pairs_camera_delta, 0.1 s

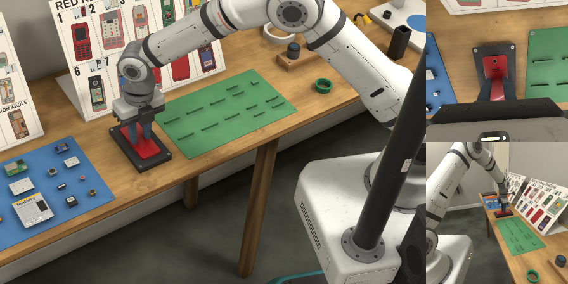R -173 -15 1467, -6 70 71, 83 -37 43, 24. Camera 1886, 6 -70 -72

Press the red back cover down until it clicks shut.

position x=-1 y=+3 z=+3 rotation rx=+0.0 ry=-0.1 rz=+0.0
